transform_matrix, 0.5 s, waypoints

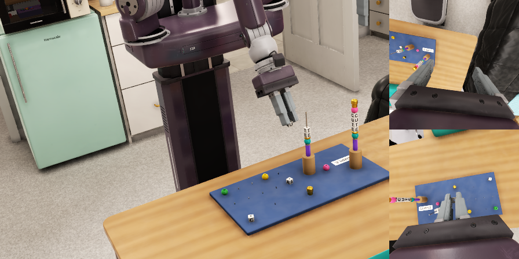R 435 16 195, 53 1 -85, 2 -100 0, 13. L 343 364 350, 0 0 -100, 0 100 0, 94. Base. Camera 1473 -590 778, -85 30 -43, 39 91 -15
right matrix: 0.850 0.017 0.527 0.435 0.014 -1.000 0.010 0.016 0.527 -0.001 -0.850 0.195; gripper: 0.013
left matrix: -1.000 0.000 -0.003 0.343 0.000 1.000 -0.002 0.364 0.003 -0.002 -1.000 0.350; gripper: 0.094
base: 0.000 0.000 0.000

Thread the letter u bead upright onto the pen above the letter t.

right matrix: 0.852 0.065 0.520 0.425 0.054 -0.998 0.035 0.029 0.521 -0.002 -0.854 0.213; gripper: 0.008
left matrix: -1.000 0.000 -0.003 0.343 0.000 1.000 0.000 0.364 0.003 0.000 -1.000 0.350
